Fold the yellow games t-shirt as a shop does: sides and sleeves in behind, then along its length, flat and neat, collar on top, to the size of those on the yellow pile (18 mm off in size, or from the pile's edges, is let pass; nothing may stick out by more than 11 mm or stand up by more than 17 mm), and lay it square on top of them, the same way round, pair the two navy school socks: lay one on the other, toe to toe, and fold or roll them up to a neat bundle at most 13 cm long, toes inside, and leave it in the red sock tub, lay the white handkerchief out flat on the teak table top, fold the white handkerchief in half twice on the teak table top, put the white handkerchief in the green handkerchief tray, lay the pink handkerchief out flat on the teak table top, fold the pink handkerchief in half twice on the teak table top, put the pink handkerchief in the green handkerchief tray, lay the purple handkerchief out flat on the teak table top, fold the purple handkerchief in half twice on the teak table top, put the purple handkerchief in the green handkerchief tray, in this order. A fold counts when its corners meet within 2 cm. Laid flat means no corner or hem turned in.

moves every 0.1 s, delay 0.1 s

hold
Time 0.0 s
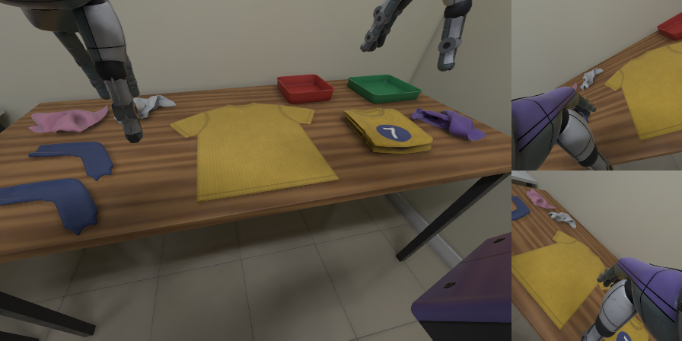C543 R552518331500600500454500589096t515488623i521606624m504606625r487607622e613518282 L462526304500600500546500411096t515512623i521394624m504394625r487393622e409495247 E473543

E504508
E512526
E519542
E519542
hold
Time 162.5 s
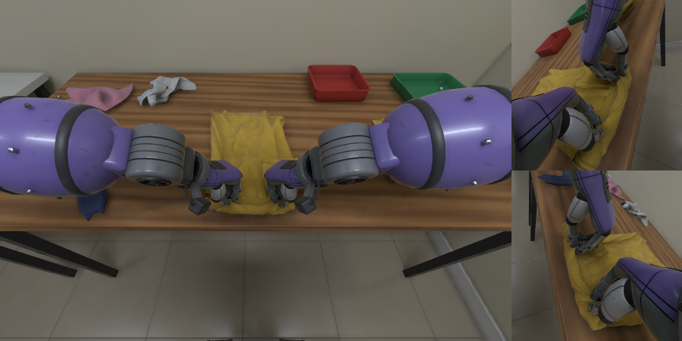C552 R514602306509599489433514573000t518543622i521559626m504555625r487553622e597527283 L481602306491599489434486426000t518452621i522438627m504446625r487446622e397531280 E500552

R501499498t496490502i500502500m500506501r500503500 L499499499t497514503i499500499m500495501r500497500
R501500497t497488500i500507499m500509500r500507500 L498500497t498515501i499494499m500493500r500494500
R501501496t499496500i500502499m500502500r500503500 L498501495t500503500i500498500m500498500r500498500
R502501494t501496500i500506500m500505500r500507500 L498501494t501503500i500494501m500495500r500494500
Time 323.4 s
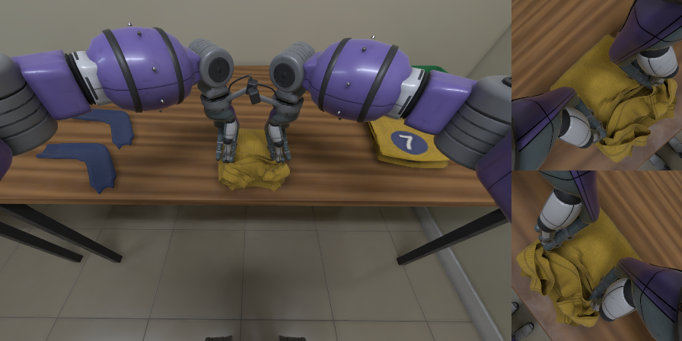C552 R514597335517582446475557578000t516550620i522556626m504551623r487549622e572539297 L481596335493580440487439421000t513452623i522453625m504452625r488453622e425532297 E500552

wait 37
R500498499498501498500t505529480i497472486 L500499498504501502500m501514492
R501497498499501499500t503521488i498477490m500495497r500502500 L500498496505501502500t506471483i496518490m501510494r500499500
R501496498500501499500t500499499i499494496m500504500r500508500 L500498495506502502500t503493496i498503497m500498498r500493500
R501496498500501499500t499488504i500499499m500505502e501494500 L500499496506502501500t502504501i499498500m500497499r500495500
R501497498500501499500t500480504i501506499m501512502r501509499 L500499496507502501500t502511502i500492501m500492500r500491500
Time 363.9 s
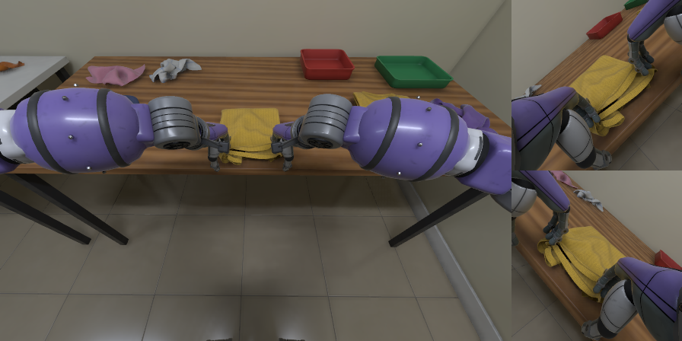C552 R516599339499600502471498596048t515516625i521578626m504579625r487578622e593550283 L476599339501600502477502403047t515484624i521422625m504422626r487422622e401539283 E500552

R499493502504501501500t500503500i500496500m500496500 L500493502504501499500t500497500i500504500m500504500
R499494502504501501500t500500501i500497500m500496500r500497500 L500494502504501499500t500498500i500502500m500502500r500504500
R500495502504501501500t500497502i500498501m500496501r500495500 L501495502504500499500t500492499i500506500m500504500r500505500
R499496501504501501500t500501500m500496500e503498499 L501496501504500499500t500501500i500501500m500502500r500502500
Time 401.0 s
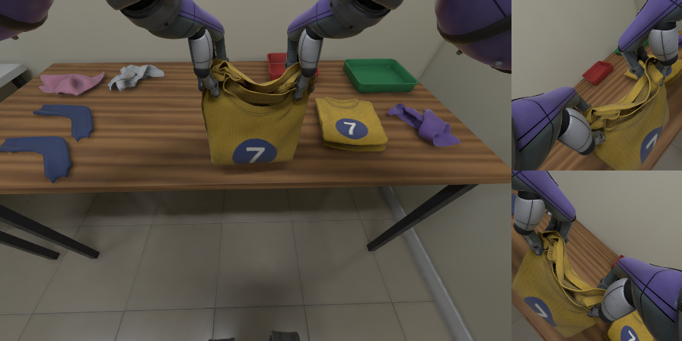C552 R516545329496600502472497596002t516538625i522555627m504555627r488547622e594523286 L482545329505600502473504404001t518457622i521439626m501443625r488449622e401511282 E500552

B515461493
B516461493
B516460493
B516460494
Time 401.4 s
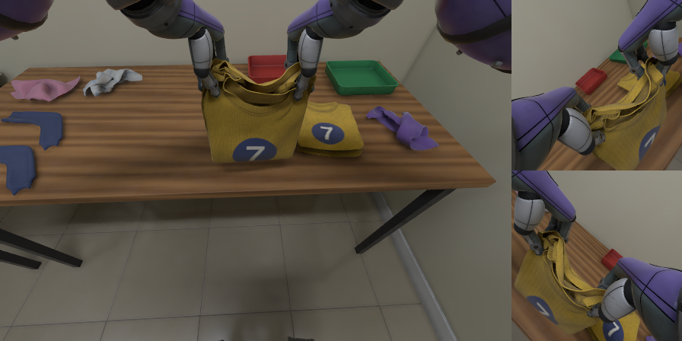C552 R516545329496600502472497596002t516538625i522555627m504555627r488547622e594523286 L482545329505600503473504404001t518457622i521439626m501443625r488449622e401511282 E500552

B515461494
B515463494
B514465494
B514467495
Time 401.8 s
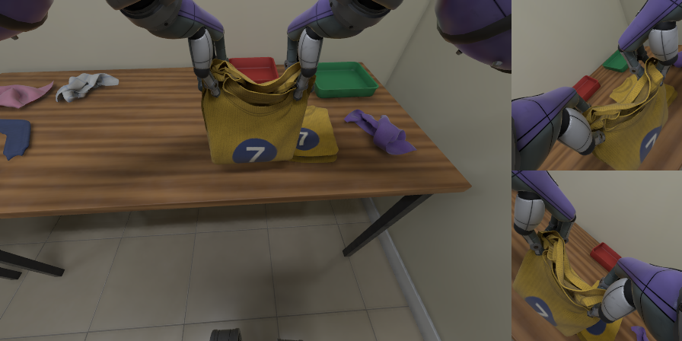C552 R516545329496600502472497596002t516538625i522555627m504555627r488547622e594523286 L482545329504600502473504404001t518457622i521439626m501443625r488449622e401511282 E500552

B513469495
B512470495
B510473496
B509476496
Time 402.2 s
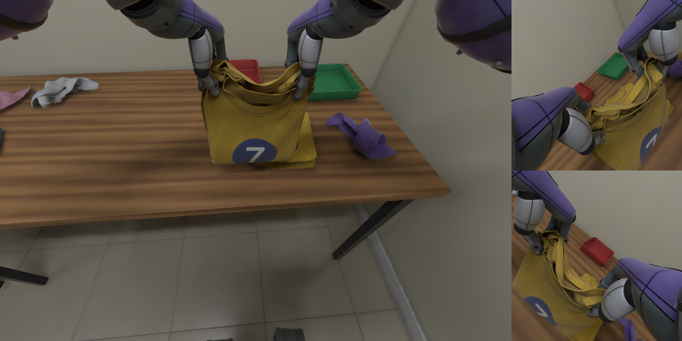C552 R516545329496600502472497596002t516538625i522555627m504555627r488547622e594523286 L482545329504600502473503404001t518457622i521439626m501443625r488449622e401511281 E500552

B508479496
B507483497
B506486498
B505490499
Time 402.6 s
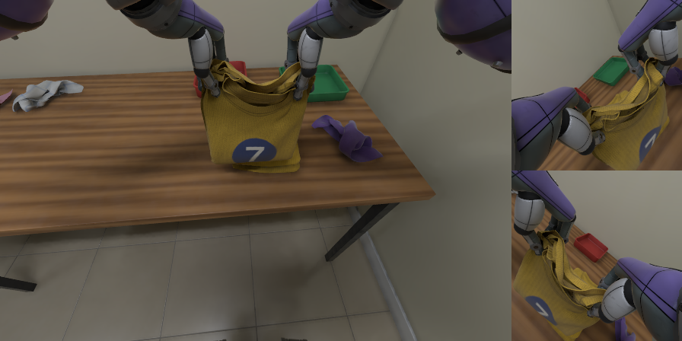C552 R516545329496600502472497596002t516538625i522555627m504555627r488547622e594523286 L482545329504600502473504404001t518457622i521439626m501443625r488449622e401511281 E500552

B503493499
B501497499
hold
hold
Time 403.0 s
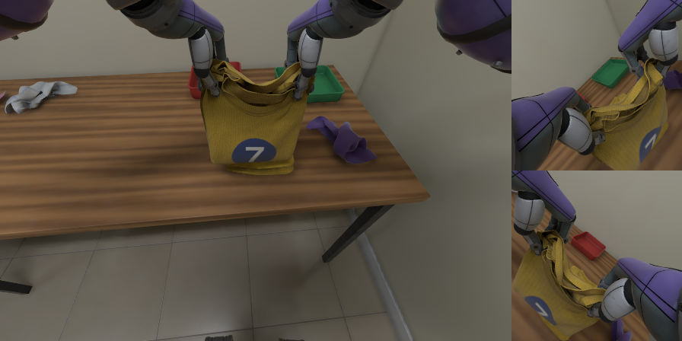C552 R516545329496600502472497596002t516538625i522555627m504555628r488547622e594523286 L482545329504600502473503404001t518457622i521439626m501443625r488449622e401511281 E500552

hold
hold
hold
hold
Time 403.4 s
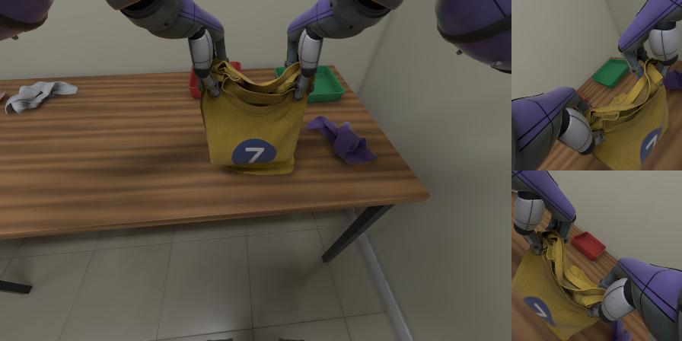C552 R516545329496600502472497596002t516538625i522555627m504555628r488547622e594523286 L482545329505600502473504404001t518457622i521439626m501443625r488449622e401511281 E500552

hold
hold
hold
R502500499 L502500500
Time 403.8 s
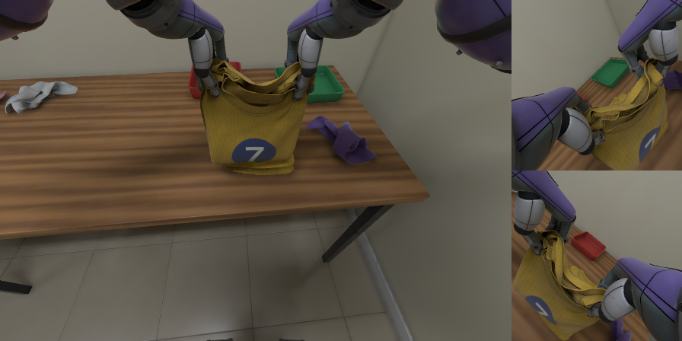C552 R516545329496600502472497596002t516538625i522555627m504555628r488547622e594523286 L482545329505600502473504404001t518457622i521439626m501443625r488449622e401511281 E500552

R504501499500501500500 L504501500500501500500
R507503499499502501500 L506503500499502500500
R508505498 L507504501499502500500
R508506498499502501500 L508506501499502499500
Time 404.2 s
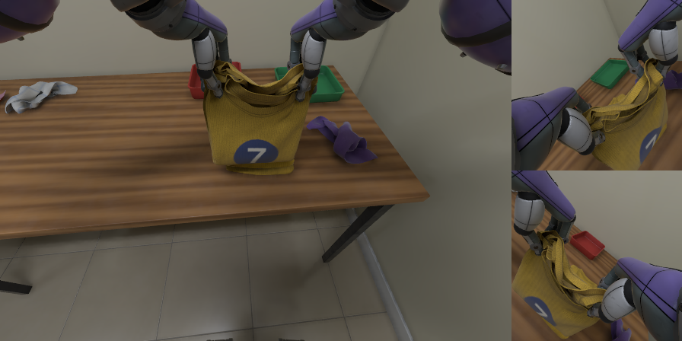C552 R518546329496600502474497596002t516538625i522555627m504555628r488547622e596524285 L483546329505600502472503404001t518457622i521439626m501443625r488449622e402512282 E500552

R508508498499502501500 L507508501499503499500
R507511498499502500500 L506511501
R505513499499502500500 L505512501499502500500
R503514499498502500500 L504514500
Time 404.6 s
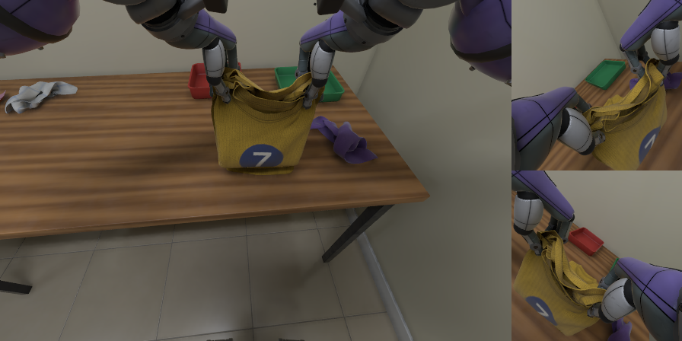C552 R521549328495600501476498597002t516538625i522555627m504555628r488547622e598526282 L486549330506600500468502405001t518457622i521439626m501443625r488449622e404513284 E500552

R502514499 L502514501499501500500
R502512499 L501512500
R501509500 L501509500499500501500
R500505500
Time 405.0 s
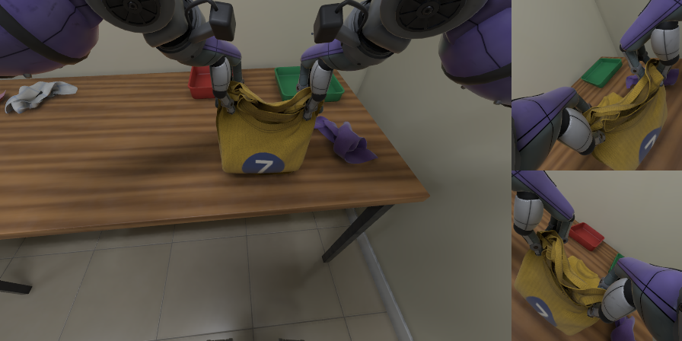C552 R522555327495600499478499598002t516538625i522555627m504555628r488547622e600529281 L487555330506600499467501406001t518457622i521439626m501443625r488449622e404516285 E500552

hold
hold
hold
L500500500
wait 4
B506500500
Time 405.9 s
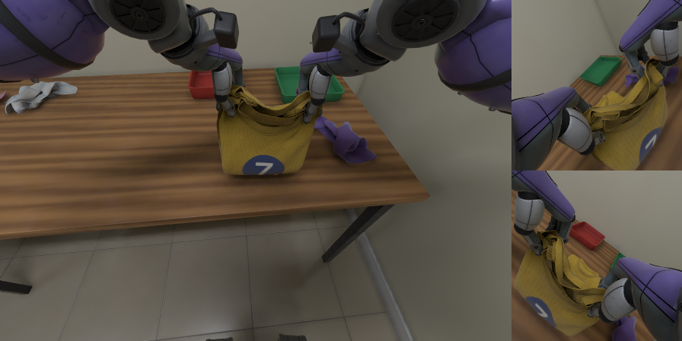C552 R522556327495600499478499598002t516538625i522555627m504555628r488547622e600530281 L488556330505600498467500406001t518457622i521439626m501443625r488449622e405517285 E500552

B520501500
B535501500
B545501500
B547502500
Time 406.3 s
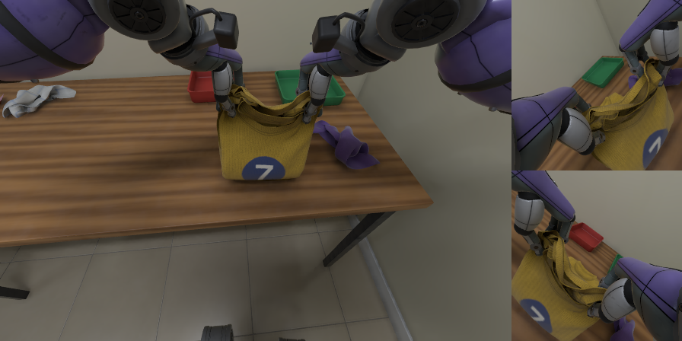C552 R522556328495600500478499598002t516538625i522555627m504555628r488547622e600530282 L488556330505600499467501406001t518457622i521439626m501443625r488449622e405517286 E500552

B540502500
B525501500
hold
hold
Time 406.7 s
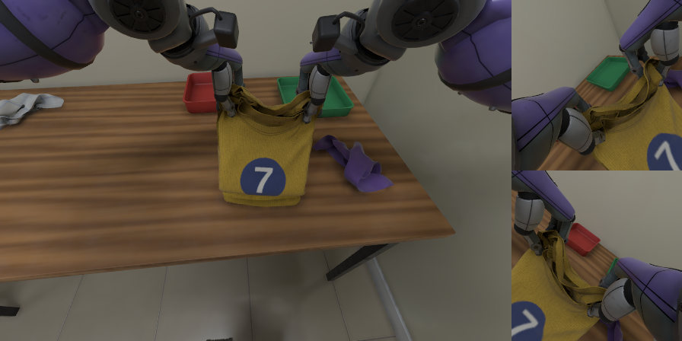C552 R522557327495600499478500598002t516538625i522555627m504555628r488547622e600529280 L488556329505600498467499406001t518457622i521439626m501443625r488449622e405516284 E500552

hold
hold
hold
hold
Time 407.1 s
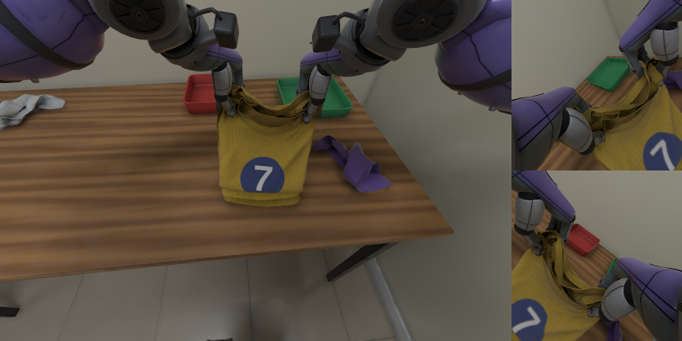C552 R522556328495600499478499598002t516538625i522555627m504555628r488547622e600530281 L488556330505600498467500406001t518457622i521439626m501443625r488449622e405517285 E500552

hold
hold
hold
hold
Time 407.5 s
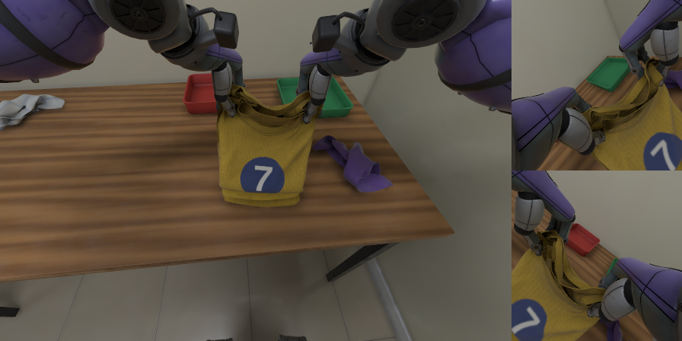C552 R522556328495600499478499598002t516538625i522555627m504555628r488547622e600530281 L488556330505600498467500406001t518457622i521439626m501443625r488449622e405517285 E500552

R500503505498500500500 L500503504498499500500
R499507510495500500500 L499507509495498500500
R499510514493501500500 L498510513493498501500
R499511515492501500500 L498511515493498501500
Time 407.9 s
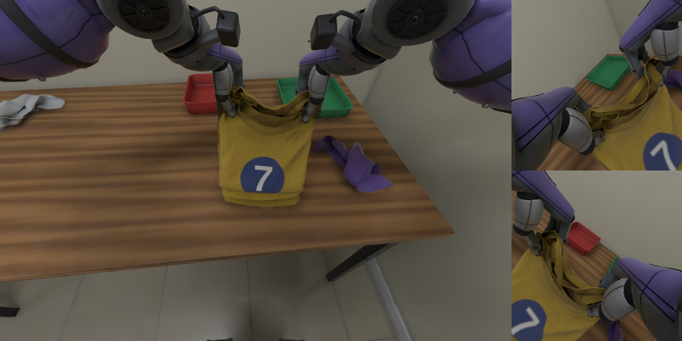C552 R522557330495600496478503598002t516538625i522555627m504555628r488547622e599530282 L487557331505600495468497405001t518457622i521439626m501443625r488449622e406517286 E500552

R499513516492501500500 L499512515493498501500
R499514516492501500500 L499514514492497501500
R499515517492501499500 L498516515491496501500
R500516516491501499500 L498517515491497501500
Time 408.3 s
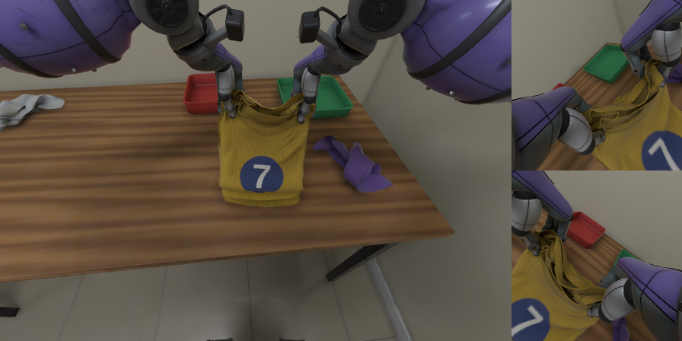C552 R522563336494599484480514597002t516538625i522554627m504555627r488547622e594532286 L487563337504599484472485405001t518457622i521439626m501443625r488449622e410520289 E500552

R500518515491501500500 L499518514491497500500
R500519514491501500500 L499518513491497500500
R500520513491501500500 L500519512492497501500t504464478
R500520512492502500500 L499520512492498501500
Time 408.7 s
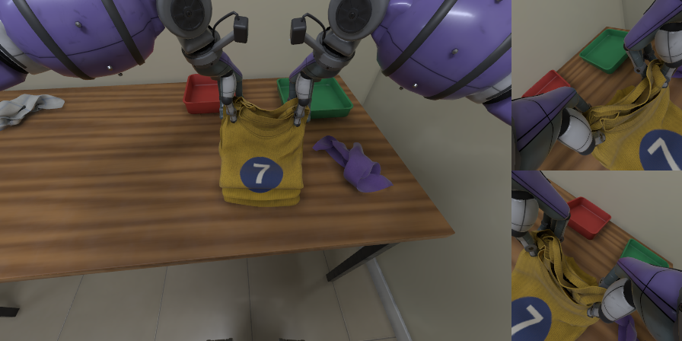C552 R522570342495596471481528594002t516538625i522554627m504555627r488547622e589535289 L486570343504595470476472407001t518457622i521439626m501443625r488449622e415523293 E500552

R500520511493502500500 L499520511492498500500e514507507
R500519511493502500500 L500520510493498500500i498530486e512506505
R500518509493501500500 L500518509494498500500
R500518507494501500500 L499518507494498500500
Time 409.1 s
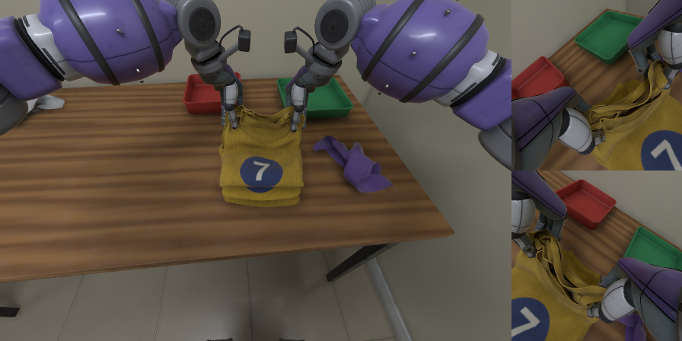C552 R522578346494591460483539591002t516538625i522554626m504555627r488547622e583538292 L486578347505591460479461410001t518457622i521439626m501443625r488449622e421526295 E500552

R500517506495501500500 L500516506494498500500i497530486
R500514505495501500500 L500514505496498500500t503463477
R501508502 L500508502498499500500r500501500
R500503500
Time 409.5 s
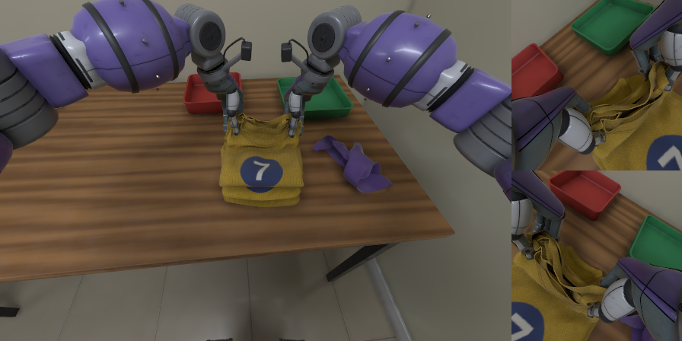C552 R522585349493588452484546587002t516538625i522554626m504555627r488547622e578540294 L486585349506588452481454413001t518458622i522440626m501444625r488449622e426530297 E500552

L500500500
Li498531485m504515493
hold
hold
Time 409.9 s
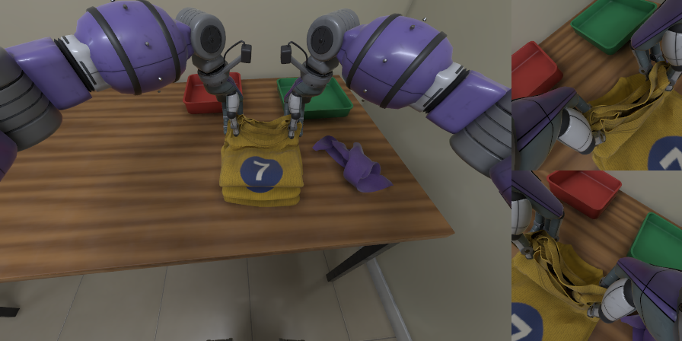C552 R522586349493587452485547587002t516538625i522554626m504555627r488547622e578540294 L486586349506587452482453413001t518458622i521440626m503444625r488450622e426531297 E500552

hold
R500499500 L500498499
R500493498502500500500e505494499 L500492498502501500500
R500485495504499500500 L500486496504502500500
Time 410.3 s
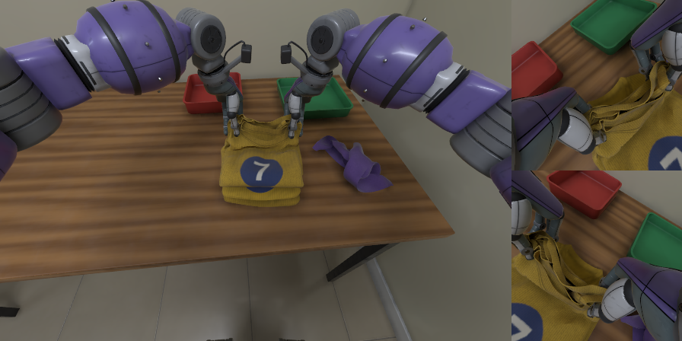C552 R522586349493587452485547587002t516538625i522554626m504555627r488547622e578540294 L486586349506587452482453413001t519458623i521440626m507443626r488450622e426531297 E500552

R500480493506499500500 L500481493506502500500
R500479491507499500500 L501479491507502500500
R500477490508498500500 L501477490508502500500
R500475489508498500500 L501476489508502500500e487485494
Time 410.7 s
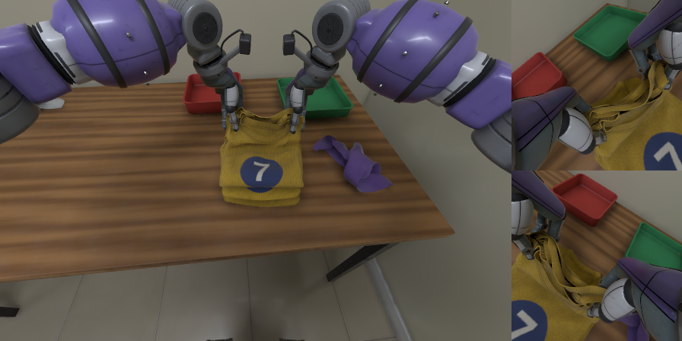C552 R521579346493591459484539590002t516538625i522554626m504555627r488547622e583537292 L486579347505591459479461410001t519458623i521440626m507443626r488450622e421527295 E500552

R500476487508499500500 L500476488508503500500
R500477486509499500500 L500477487508503500500
R501477485510498500500 L501477486509503500500
R501479484510498500500 L502479486510503499500
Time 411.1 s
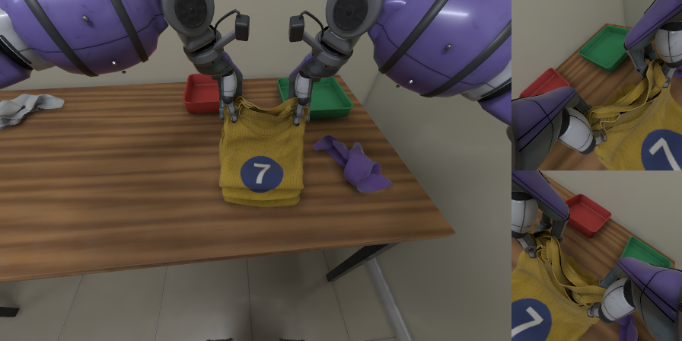C552 R522568341494596472482527595002t516538625i522554627m504555627r488547622e589534289 L486568342504596471476473407001t519458622i521440626m507443626r488450622e415521292 E500552

R501480484510498500500e515490490 L502479485510503499500
R501482483509499500500 L502482484510503499500
R502484484508499500500 L502484485509503499500
R502486484508499500500 L502486485508503499500
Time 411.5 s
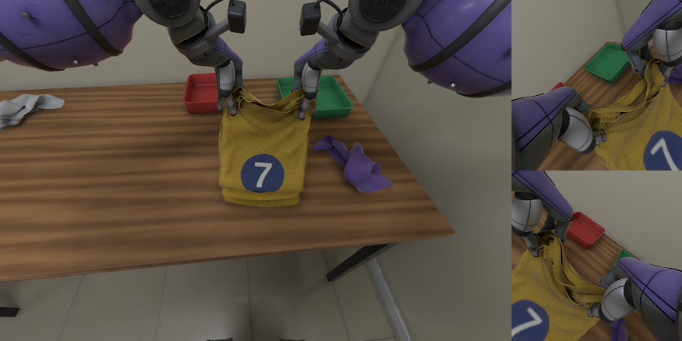C552 R522560335495599487479512597002t516538625i522554627m504555627r488547622e595530285 L487560336504599486471488405001t520457622i521440627m507443626r488450622e409518289 E500552

R501487486508499500500 L502487486507503499500
R501490488506499500500 L501490488506502499500
R501494492 L501495493
L500499498501501500500
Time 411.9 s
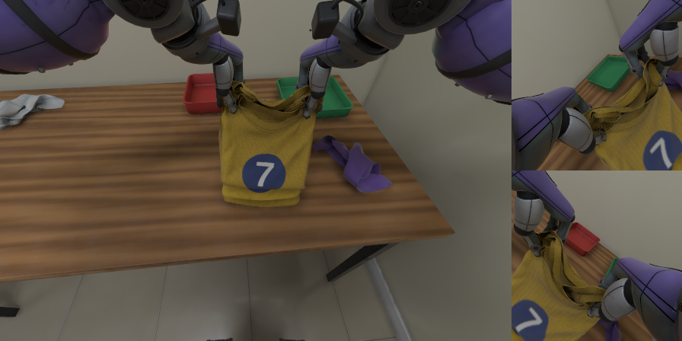C552 R523555329495600498478501598002t516538625i522554627m504555628r488547622e599529282 L488555331505600497468499405001t520457622i521440627m507443626r488450622e406516286 E500552

R500500500500500500500
hold
hold
hold
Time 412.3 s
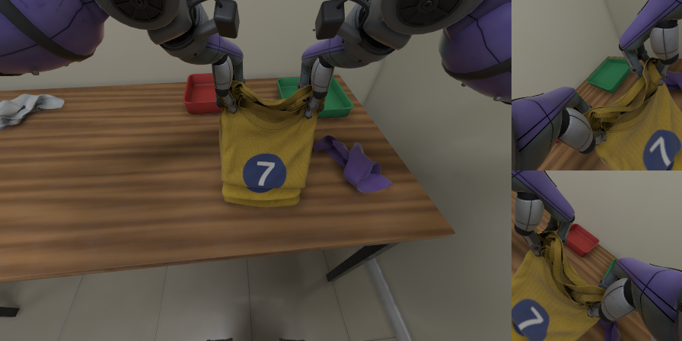C552 R523554328495600499478500598002t516538625i522554627m504555628r488547622e599528282 L488554331505600498467500406001t520457622i521440627m507443626r488450622e405516286 E500552

hold
hold
L500499499
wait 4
B496500500
B484500500
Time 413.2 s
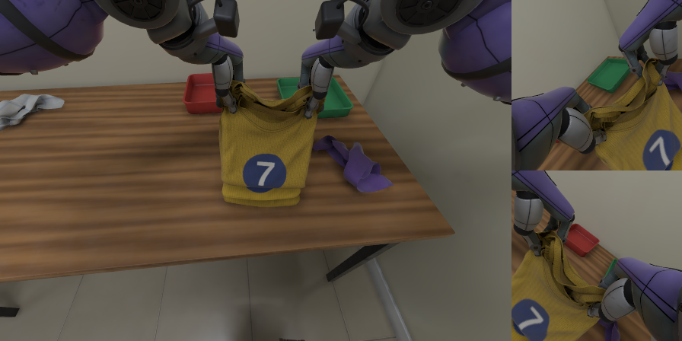C552 R523554328495600499478500598002t516538625i522554627m504555628r488547622e599529282 L488554330505600498467500406001t520457622i521440627m507443626r488450622e405516286 E500552

B469500500
B455500500
R500498496 B447500500
B444500500
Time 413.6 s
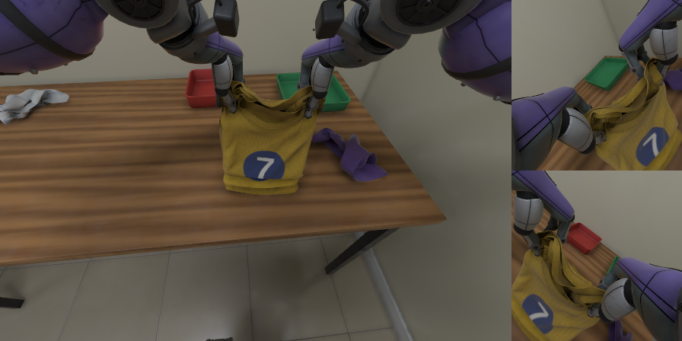C552 R523554328495600498478501598002t516538625i522554627m504555628r488547622e599528281 L488554330505600498467499406001t520457622i521440627m507443626r488450622e405516285 E500552

B451500500
B460500500
B474500500
B490500500
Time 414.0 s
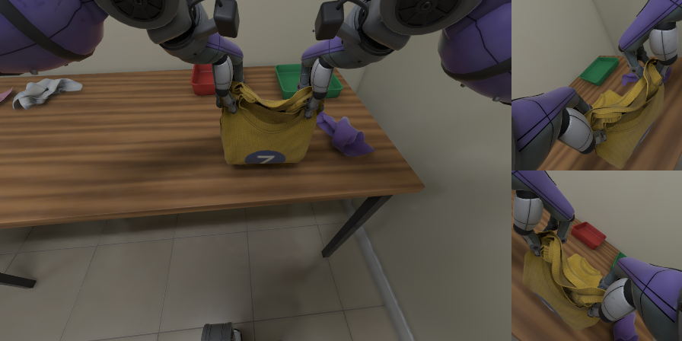C552 R523554329495600499478500598002t516538625i522554627m504555628r488547622e599529282 L488554330505600498467500406001t520457622i521440627m507443626r488450622e405516286 E500552

hold
hold
hold
hold
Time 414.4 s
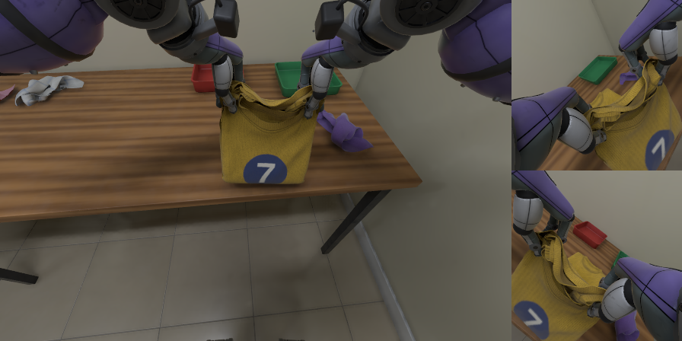C552 R523554329495600498478500598002t516538625i522554627m504555628r488547622e599529281 L488554330505600498467499406001t520457622i521440627m507443626r488450622e405516285 E500552

hold
hold
hold
hold
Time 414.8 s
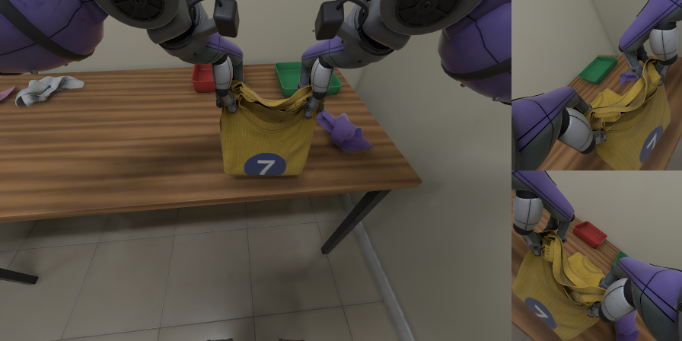C552 R523554329495600499478500598002t516538625i522554627m504555628r488547622e599529281 L488554330505600498467500406001t520457622i521440627m507443626r488450622e405516286 E500552

R500503500 L500504500
R500508501 L500508501
R501511502 L500511502
R501512502 L501512503
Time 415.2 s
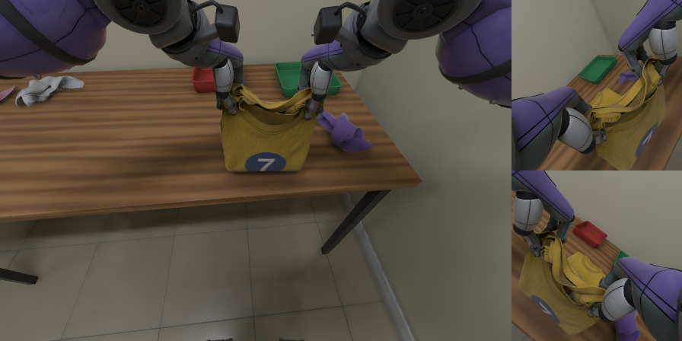C552 R523556329495600499478500598002t516538625i522554627m504555628r488547622e600529281 L488556330505600498467500406001t520457622i521440627m507443626r488450622e405517286 E500552

R501511502 L501511502
R500509501 L500509501
R500505501 L500505501
hold
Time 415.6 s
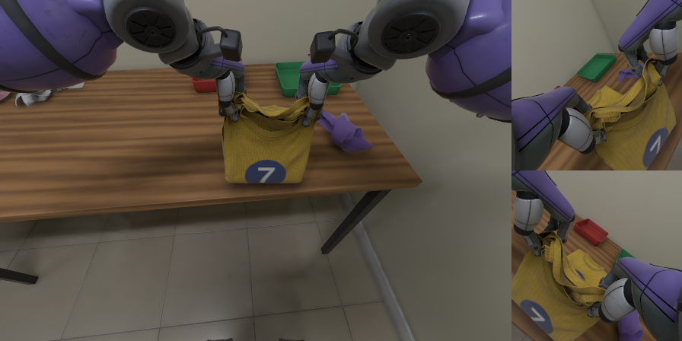C552 R523560330495600498478500598002t516538625i522554627m504555628r488547622e600532281 L488560331505600498467499406001t520457622i521440627m507443626r488450622e405520286 E500552

L500500500
hold
hold
hold
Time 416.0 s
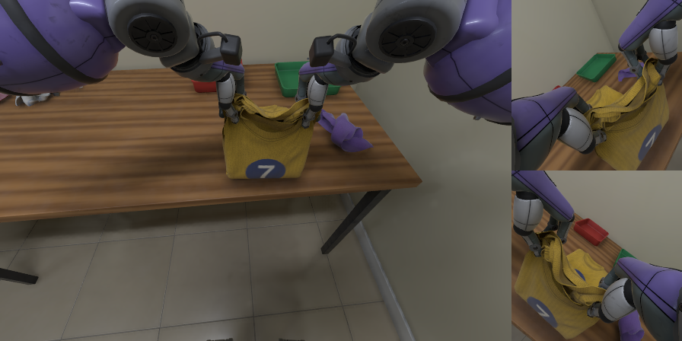C552 R523561330495600499478500598002t516538625i522554627m504555628r488547622e600532281 L488561331505600498467500406001t520457622i521440627m507443626r488450622e405520286 E500552

hold
hold
hold
hold
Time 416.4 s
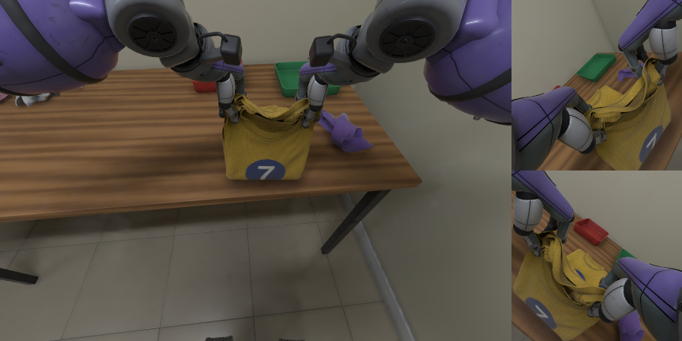C552 R523561330495600499478500598002t516538625i522554627m504555628r488547622e600532281 L488561331505600498467500406001t520457622i521440627m507443626r488450622e405520286 E500552

hold
B501500500
B508500500
B521501500
L500501503500499500500 B536501500
B547501500
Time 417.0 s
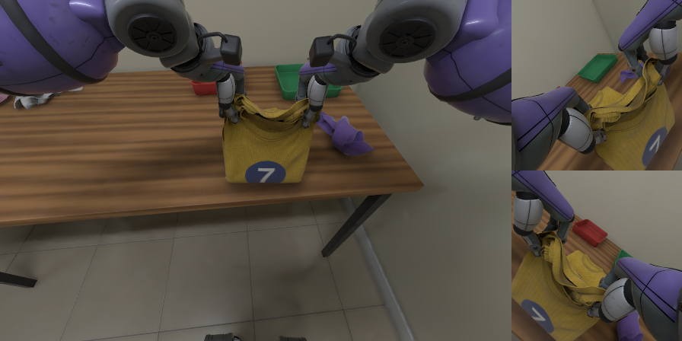C551 R523560330495600499478500598002t516538625i522554627m504555628r488547622e600532280 L488561332505600499467500406001t520457622i521440627m507443626r488450622e405520285 E500552

B548501500
B540501500
B526501500
hold
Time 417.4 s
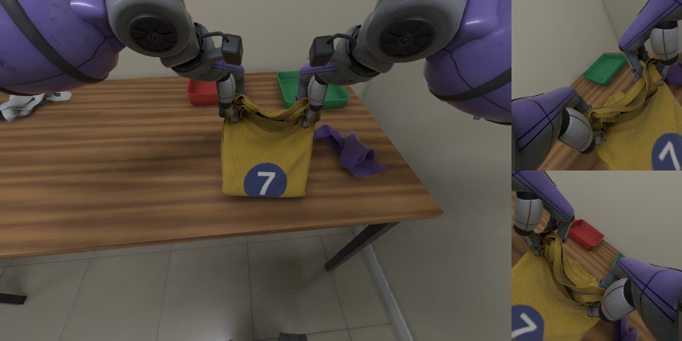C552 R523561330495600498478501598002t516538625i522554627m504555628r488547622e600532278 L488561331505600498468499405001t520457622i521440627m507443626r488450622e405520284 E500552

R500498496
hold
hold
hold
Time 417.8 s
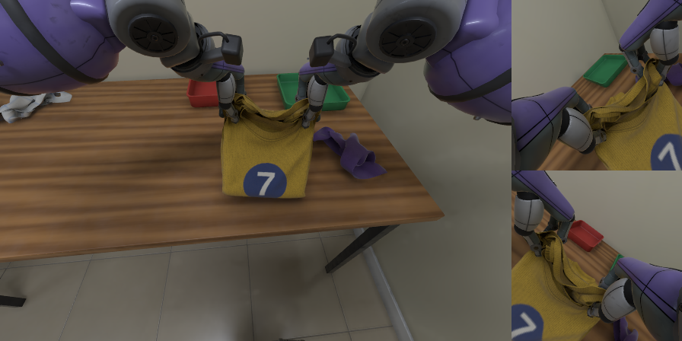C552 R523561330495600499478500598002t516538625i522554627m504555628r488547622e600532281 L488561332505600498468500405001t520457622i521440627m507443626r488450622e405520287 E500552

hold
hold
hold
hold
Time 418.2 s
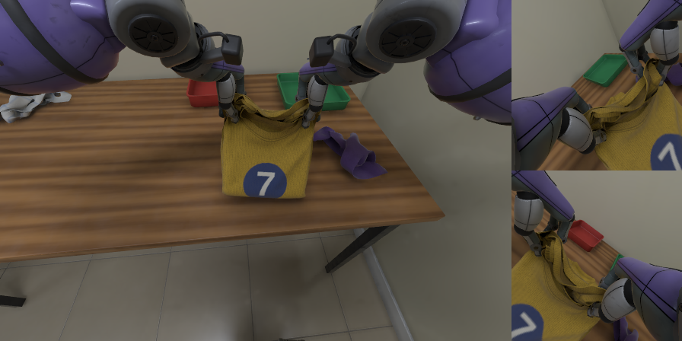C552 R523561330495600499478500598002t516538625i522554627m504555628r488547622e600532281 L488561332505600498468500405001t520457622i521440627m507443626r488450622e405520286 E500552

R500501501 L500501501
R500503505497500500500 L500503504497499500500
R499505509495500500500 L500505508495498500500
R499508513493501500500 L499508512493498501500
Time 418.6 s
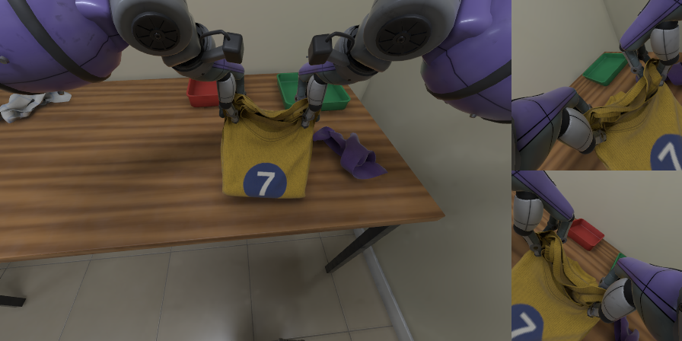C552 R523562331495600496478503598002t516538625i522554627m504555628r488547622e600532281 L488562333505600495469497405001t520457622i521440627m507443626r488450622e406520287 E500552

R499510514492501500500 L499510513492498501500
R500511515491501500500 L499511514491497501500
R499513515491501500500 L499513514490497501500
R499515515490501500500 L498514514490497501500
